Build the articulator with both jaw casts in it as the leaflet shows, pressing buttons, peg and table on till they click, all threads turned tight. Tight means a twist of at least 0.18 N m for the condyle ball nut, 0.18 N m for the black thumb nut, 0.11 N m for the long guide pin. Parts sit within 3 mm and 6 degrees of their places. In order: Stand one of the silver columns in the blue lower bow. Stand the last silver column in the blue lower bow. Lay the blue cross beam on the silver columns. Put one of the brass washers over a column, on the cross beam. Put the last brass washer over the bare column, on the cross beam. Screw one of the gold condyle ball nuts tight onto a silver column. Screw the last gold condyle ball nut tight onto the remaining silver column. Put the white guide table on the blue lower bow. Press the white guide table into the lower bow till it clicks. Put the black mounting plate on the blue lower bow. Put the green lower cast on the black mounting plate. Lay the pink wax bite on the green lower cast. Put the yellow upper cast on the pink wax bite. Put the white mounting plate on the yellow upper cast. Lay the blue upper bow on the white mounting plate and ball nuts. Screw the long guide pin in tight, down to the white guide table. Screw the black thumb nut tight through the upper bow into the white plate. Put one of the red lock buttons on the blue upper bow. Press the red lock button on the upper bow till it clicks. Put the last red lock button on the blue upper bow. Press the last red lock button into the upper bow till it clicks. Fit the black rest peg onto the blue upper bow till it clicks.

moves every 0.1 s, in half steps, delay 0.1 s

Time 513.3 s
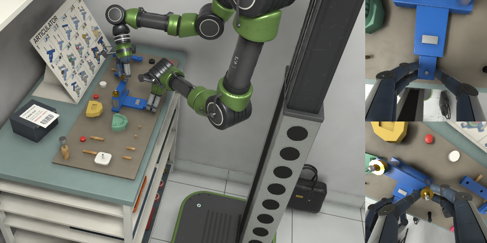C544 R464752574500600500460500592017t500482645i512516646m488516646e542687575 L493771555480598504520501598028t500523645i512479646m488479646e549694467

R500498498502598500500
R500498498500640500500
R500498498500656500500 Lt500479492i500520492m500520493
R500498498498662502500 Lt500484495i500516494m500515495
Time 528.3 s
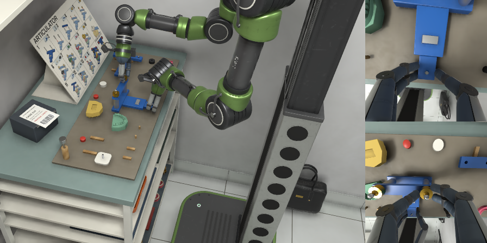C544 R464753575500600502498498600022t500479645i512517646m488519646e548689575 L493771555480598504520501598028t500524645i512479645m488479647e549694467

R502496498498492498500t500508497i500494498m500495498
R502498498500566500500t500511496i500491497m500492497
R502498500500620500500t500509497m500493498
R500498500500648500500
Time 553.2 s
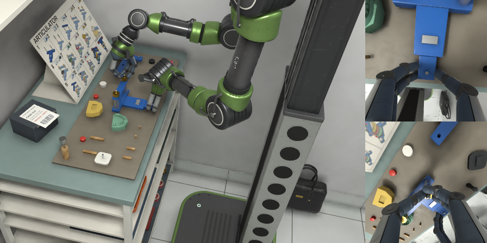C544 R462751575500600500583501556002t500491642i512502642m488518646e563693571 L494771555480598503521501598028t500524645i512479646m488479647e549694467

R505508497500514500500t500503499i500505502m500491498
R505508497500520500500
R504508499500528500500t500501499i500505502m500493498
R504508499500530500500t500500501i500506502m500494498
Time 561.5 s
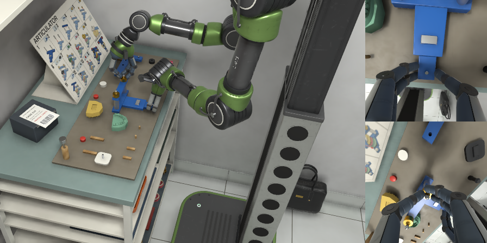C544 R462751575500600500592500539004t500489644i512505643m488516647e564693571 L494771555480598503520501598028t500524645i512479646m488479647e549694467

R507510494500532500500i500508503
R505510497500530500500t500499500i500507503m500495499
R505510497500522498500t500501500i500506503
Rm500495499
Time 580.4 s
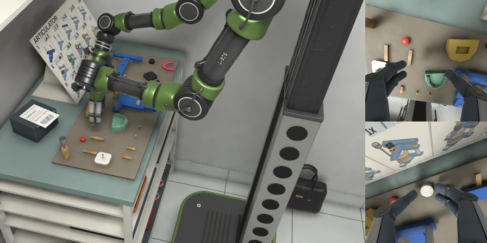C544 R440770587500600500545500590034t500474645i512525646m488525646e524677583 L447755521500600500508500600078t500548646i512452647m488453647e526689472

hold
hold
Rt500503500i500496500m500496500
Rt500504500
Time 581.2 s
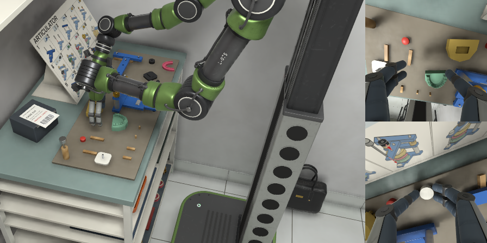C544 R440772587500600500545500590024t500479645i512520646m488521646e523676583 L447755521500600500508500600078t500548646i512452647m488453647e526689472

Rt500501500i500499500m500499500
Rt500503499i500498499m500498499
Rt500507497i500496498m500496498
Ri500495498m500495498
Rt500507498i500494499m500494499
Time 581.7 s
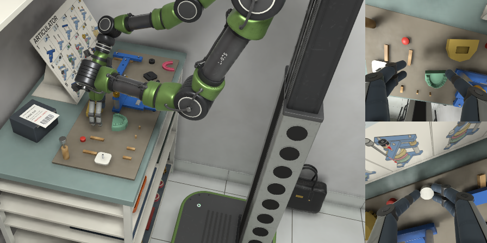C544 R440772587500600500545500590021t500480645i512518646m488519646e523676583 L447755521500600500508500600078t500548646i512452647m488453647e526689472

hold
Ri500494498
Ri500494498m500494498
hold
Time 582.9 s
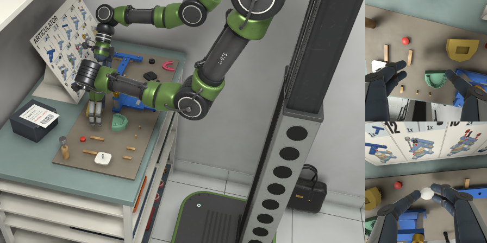C544 R442758586495600501514500599020t500481645i512518646m488518646e529680582 L447755521500600500508500600078t500548646i512452647m488453647e526689472

R566424464535382562500
R573438458543382560500
R577448455552380553500
R580460453560380541500
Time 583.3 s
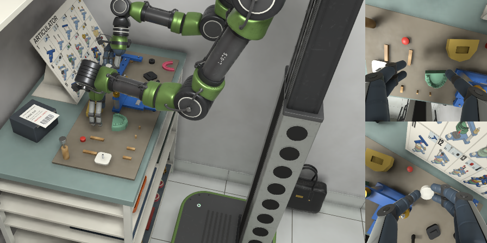C544 R450745581462593505456478587020t500481645i512518646m488518646e548690575 L448755521500600500508500600078t500548646i512452647m488453647e526689472

R582472450567380527500
R585486448571380516500
R587498447573380509500
R587512447574380501500
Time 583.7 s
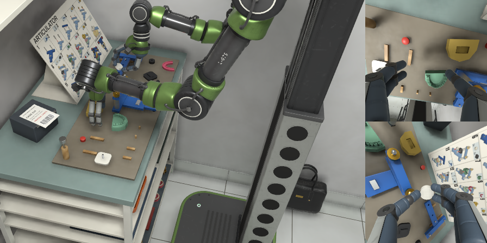C544 R462740574442582502423445531020t500481645i512518646m488518646e567694570 L447755521500600500508500600078t500548646i512452647m488453647e526689472

R585524449574380493500
R580538453567382478500
R575550456561386461500
R563560460551392442500
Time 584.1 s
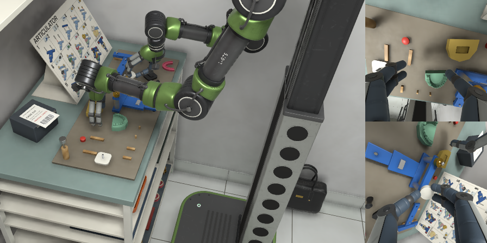C544 R476743565444583497426449456020t500481645i512518646m488518646e579694570 L448755521500600500508500600078t500548646i512452647m488453647e526689472

R556568464543400430500
R544570468532412428500
R539570473521426434500
R530560479512442450500
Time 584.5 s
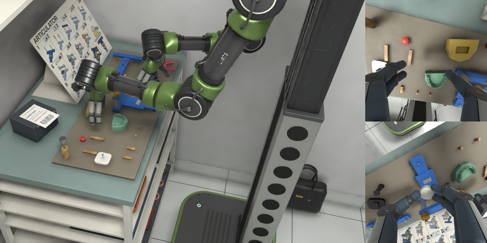C544 R486753559477597497454486412020t500481645i512518646m488518646e574694568 L447755521500600500508500600078t500548646i512452647m488453647e526689472

R523548485508460470500
R516530490503476485500
R509514496
hold
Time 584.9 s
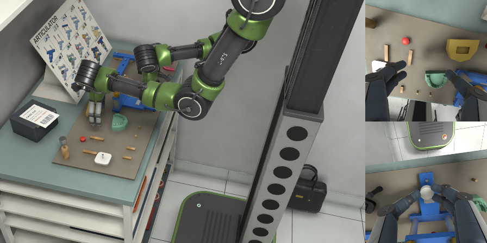C544 R490762557499600500478500402020t500481645i512518646m488518646e568694566 L447755521500600500508500600078t500548646i512452647m488453647e526689472

hold
hold
hold
hold
R510502498
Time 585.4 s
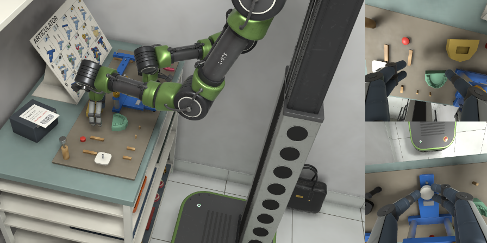C544 R490763557500600500480500402020t500481645i512518646m488518646e568694566 L447755521500600500508500600078t500548646i512452647m488453647e526689472

R517504494
R521510494
R519514494498500500500
R513516495
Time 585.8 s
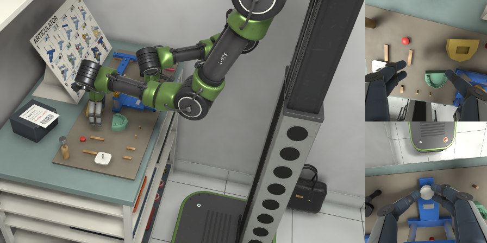C544 R492764556500600500480500402020t500481645i512518646m488518646e569694566 L447755521500600500508500600078t500548646i512452647m488453647e526689472

R507516496
R504516499
R502514500
R502510500
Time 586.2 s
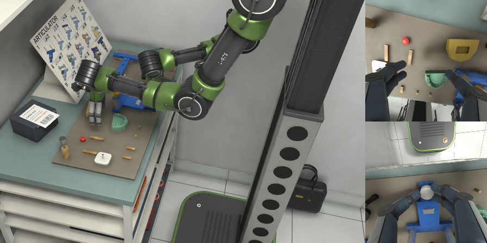C544 R493767555500600499480499402020t500481645i512518646m488518646e570694567 L447755521500600500508500600078t500548646i512452647m488453647e526689472

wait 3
Rt500503499i500497499m500497499
Rt500499500i500500501m500499500
Rt500498500i500502500m500502500
Rt500497500i500503500m500503500
Rt500497500i500504500m500504500
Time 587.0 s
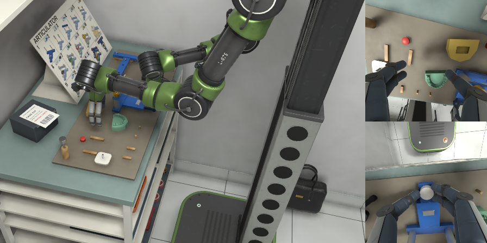C544 R493767555500600499480499402022t500479645i512519647m488519646e570694567 L447755521500600500508500600078t500548646i512452647m488453647e526689472

Rt500496500i500506500m500505500
hold
Rt500497500m500503500
hold
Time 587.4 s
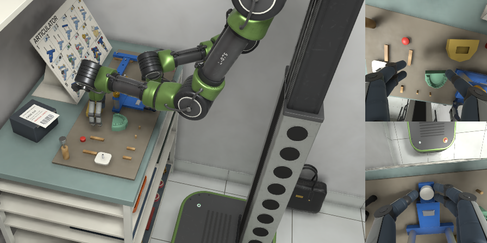C544 R493768555500600499480499402031t500475645i512524646m488524646e570694567 L447755521500600500508500600078t500548646i512452647m488453647e526689472

hold
R502490500
R502476498
R500466490
R497466476502500502500
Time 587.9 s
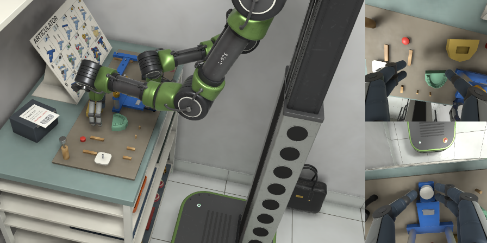C544 R493767555500600499480499402034t500474645i512525646m488525646e570694567 L447755521500600500508500600078t500548646i512452647m488453647e526689472

R495478464
R494492460
R495508466
R497516478
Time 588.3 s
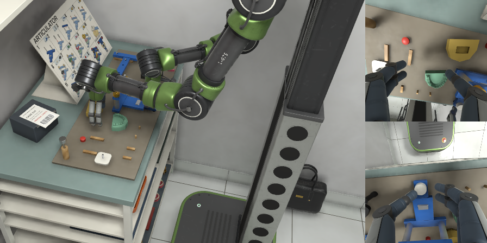C544 R493763551499600500480500402034t500474645i512525646m488525646e568694566 L447755521500600500508500600078t500548646i512452647m488453647e526689472

R502522489
R501524496500500500500
R504524497
R504530497t500500501
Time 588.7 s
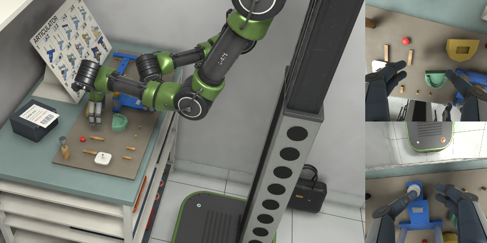C544 R492765548500600501479500402034t500474644i512525646m488525646e567693565 L447755521500600500508500600078t500548646i512452647m488453647e526689472

R504534497
Rt500500502
Rt500500503
hold
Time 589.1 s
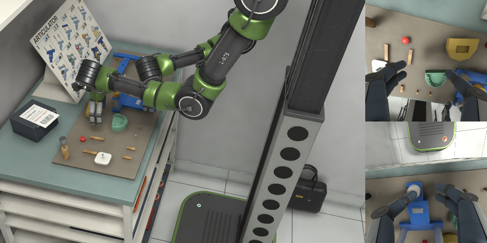C544 R492765548500600503479503402035t500473643i512525646m488525646e565693564 L448755521500600500508500600078t500548646i512452647m488453647e526689472

Rt500500504
L500500500
Rt500500504
R504526501
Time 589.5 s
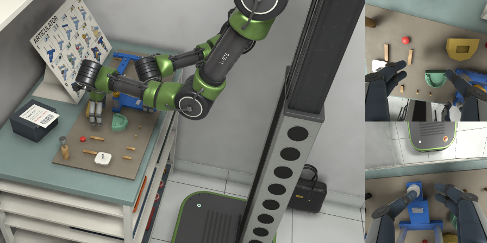C544 R492765548500600504479504402035t500473645i512525646m488525646e565693564 L448755521500600500508500600078t500548646i512452647m488453647e526689472

R502516502
R502506502t500501503
R500498502
R501488506492498502500
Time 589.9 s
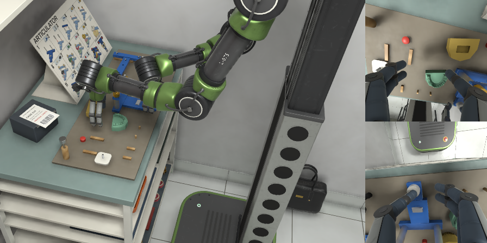C544 R492765548500600504479504402035t500473647i512525646m488525646e565693564 L448755521500600500508500600078t500548646i512452647m488453647e526689472

R500478510494494501500t500501500
R502470530496486501500
R502466561498474500500t500500498
R500472596498458500500t500499498
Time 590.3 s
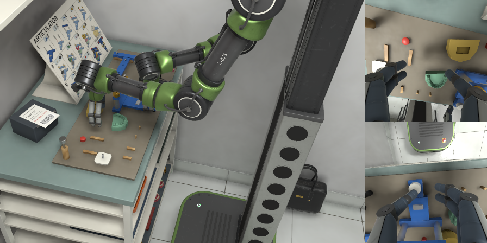C544 R491762549500600501482501402034t500474648i512525646m488525646e567694565 L447755521500600500508500600078t500548646i512452647m488453647e526690472

R498480627498444502500
R498486646500432502500
R498492656502426502500
R496496658502424502500
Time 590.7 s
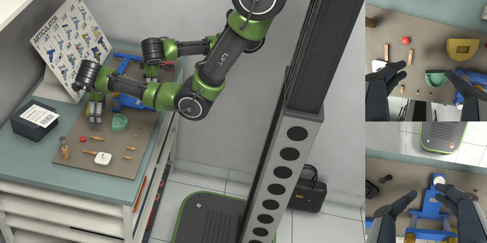C544 R491759566500600499509499400035t500473646i512525646m488525646e576694569 L448755521500600500508500600078t500548646i512452647m488453647e526689472

R496498658503424504500
R497498650503432504500
R497498633505444503500
R498498609505458503500
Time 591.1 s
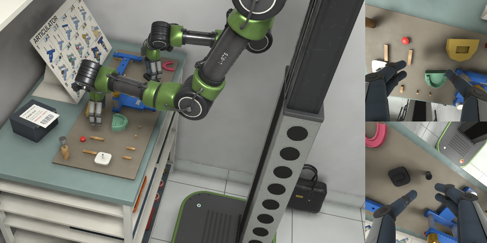C544 R490758591501600498547498412035t500473646i512525646m488525646e584694569 L448755521500600500508500600078t500548646i512452647m488453647e526689472

R499500582505472503500
R499500553502484502500
hold
hold
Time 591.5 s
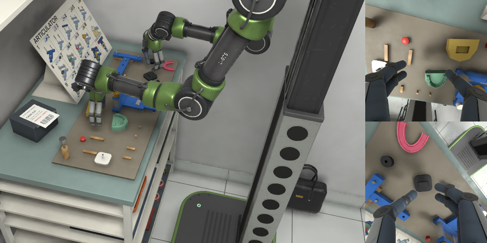C544 R489758606500600500563500423035t500473646i512525646m488525646e583694567 L448755521500600500508500600078t500548646i512452647m488453647e526689472

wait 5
R502500498
hold
hold
Rt500498500i500503501m500503501
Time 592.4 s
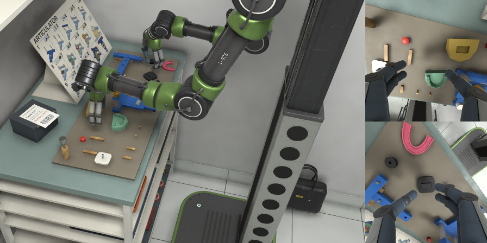C544 R489758607500600500564500423035t500473646i512525646m488525646e583694567 L448755521500600500508500600078t500548646i512452647m488453647e526689472

Rt500486504i500514504m500514504
Rt500470504i500531504m500532504
Rt500461500i500540500m500537500
Rt500465496i500534496m500536496
Ri500522496
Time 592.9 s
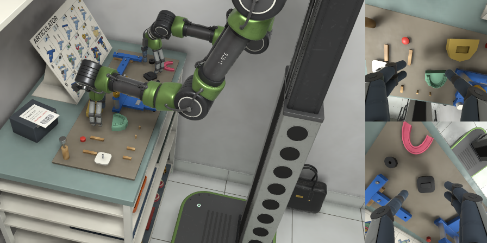C544 R489759607500600500564500423088t500447650i512552651m488552651e583694567 L448755521500600500508500600078t500548646i512452647m488453647e526689472

hold
Ri500504499m500504499
hold
Rt500508500i500492500m500491500
Rt500512500i500488500m500488500
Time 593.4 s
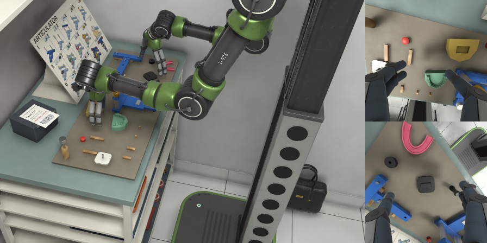C544 R489759607500600500564500423126t500426646i512574647m488574646e583694567 L448755521500600500508500600078t500548646i512452647m488453647e526689472

Rt500511500m500489500
Rt500510499i500490499m500489499
Rt500511500i500490500m500489500
Rt500505500i500499500m500499500
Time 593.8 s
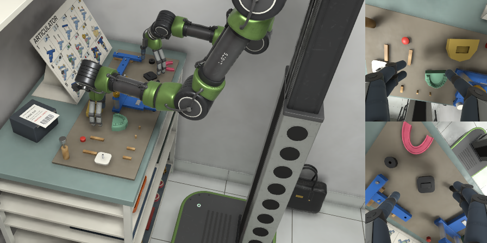C544 R489759607500600500564500423105t500438646i512561647m488560647e583694567 L448755521500600500508500600078t500548646i512452647m488453647e526689472

Rt500504500i500497500m500497500
Rt500502500i500498500m500497500
Rt500504500
Ri500496500m500496500
Rt500501500i500499500m500499500
Rt500505500i500497500m500496500
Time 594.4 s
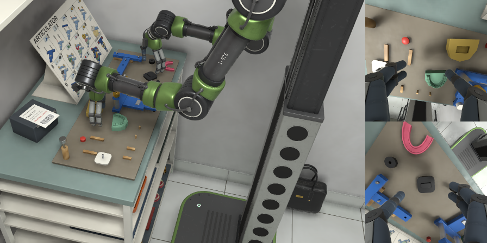C544 R489759607500600500564500423087t500448646i512553647m488552647e583694567 L448755521500600500508500600078t500548646i512452647m488453647e526689472

Rt500507500i500494500m500493500
Rt500511494i500489497m500488494
Rt500511490i500489495m500488491
Rt500513485i500488489m500487485
Rt500512488i500488486m500489488
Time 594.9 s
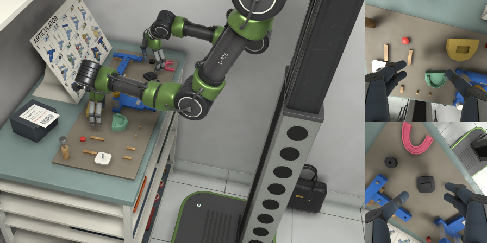C544 R489759607500600500564500423065t500459641i512543645m488540642e583694567 L448755521500600500508500600078t500548646i512452647m488453647e526689472

Rt500504493i500489489m500496493
Rt500503498i500497494m500497498
Rt500502499i500497498
Rt500504499i500501500m500497499
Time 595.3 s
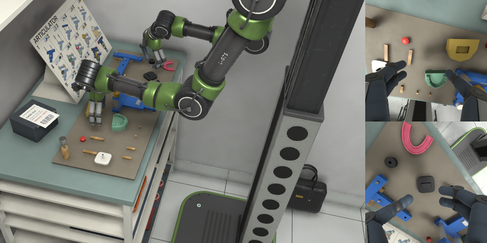C544 R489759607500600500564500423044t500469630i512530631m488530631e583694567 L448755521500600500508500600078t500548646i512452647m488453647e526689472

Rt500501500i500499500m500499500
R502508500t500502499i500498499m500498499
R504522499t500503500i500496499m500497500
R504538499t500505500i500495500m500495500
R504548497i500495500
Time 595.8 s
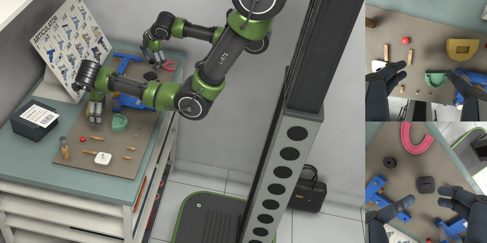C544 R489761607500600500564500423038t500473629i512528630m488527630e583694567 L448755521500600500508500600078t500548646i512452647m488453647e526689472

R504554497t500501500i500499500m500499500
R504556497t500502500i500498500m500498500
R504552499t500501500i500498500
R502540500t500502500i500498500
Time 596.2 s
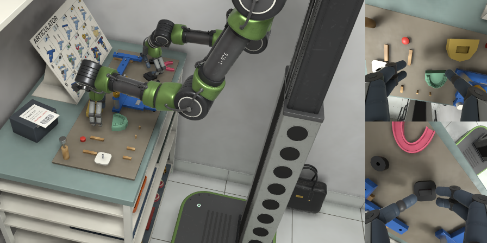C544 R490769607500600500564500423031t500476629i512524630m488524630e582694568 L448755521500600500508500600078t500548646i512452647m488453647e526689472

R502526500t500504498i500497499m500497499
Rt500500501i500499500m500499500
hold
Rt500498501
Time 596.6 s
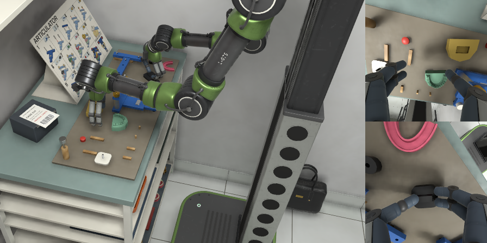C544 R490774607500600500564500423027t500478629i512522630m488522630e580694568 L448755521500600500508500600078t500548646i512452647m488453647e526689472

hold
Rt500505500i500496500m500496500
Rt500505500
Ri500495500m500495500
R502500500t500498500i500495500m500496500
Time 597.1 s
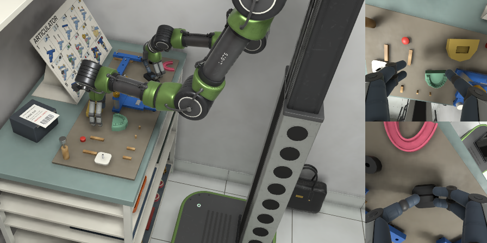C544 R490774607500600500564500423021t500481629i512519630m488519630e580694568 L448755521500600500508500600078t500548646i512452647m488453647e526689472

Rm500501500
Ri500496500m500501500
Ri500495500
hold
Ri500495500
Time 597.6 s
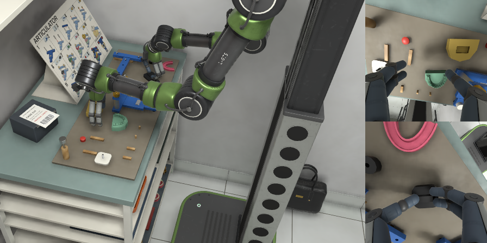C544 R490774607500600500564500423021t500479629i512514630m488519631e580694568 L448755521500600500508500600078t500548646i512452647m488453647e526689472

Ri500495500
hold
Ri500495500
Rt500500501i500501500m500499500
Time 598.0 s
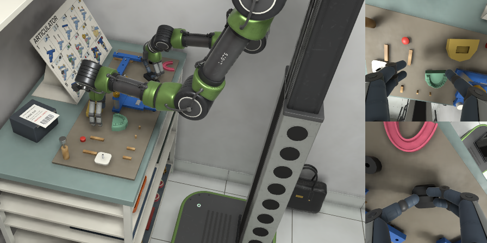C544 R490774607500600500564500423018t500479629i512508630m488520631e580694568 L448755521500600500508500600078t500548646i512452647m488453647e526689472

Rt500503499i500499499m500498499
Rt500505499i500499499m500496499
Rt500504498i500498499
Rt500502499
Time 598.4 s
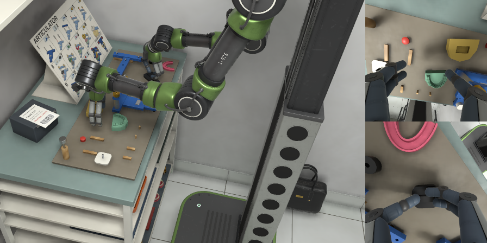C544 R490774607500600500564500423014t500481629i512507630m488519630e580694568 L448755521500600500508500600078t500548646i512452647m488453647e526689472

Rt500502499i500498500m500496499
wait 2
R502492500t500503499
R502482498
R500466492500506500500
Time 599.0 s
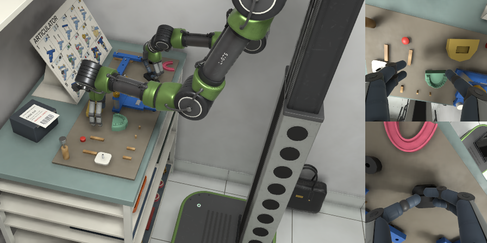C544 R490773607500600500564500423012t500482628i512504629m488519631e580694568 L448755521500600500508500600078t500548646i512452647m488453647e526689472

R498452482500514500500m500495498
R493444457500528500500
R487444429500542500500
R482456404500556500500
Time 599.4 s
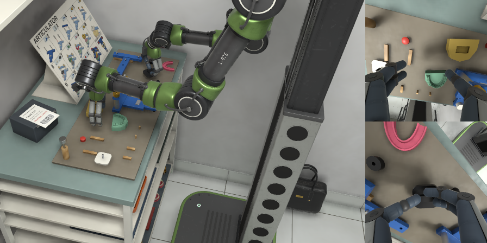C544 R489766603500600500557500418012t500482628i512504629m488519631e582694568 L448755521500600500508500600078t500548646i512452647m488453647e526689472

R478468386500564500500
R477480378500570500500
R476492374500572500500
R476502374500570498500
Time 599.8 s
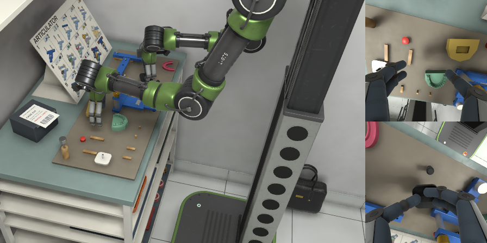C544 R486761586499600500526500403012t500482628i512504629m488519631e577694569 L448755521500600500508500600078t500548646i512452647m488453647e526689472

R476510374500566498500
R480514384500558498500
R482518395500548498500
R488518421500534498500
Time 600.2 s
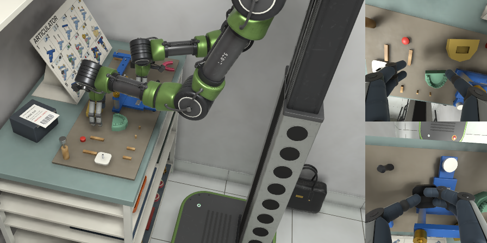C544 R482763567500600501491501400012t500482628i512504629m488519631e565693567 L447755521500600500508500600078t500548646i512452647m488453647e526689472

R490516443498522500500
R495510468498512500500
hold
hold
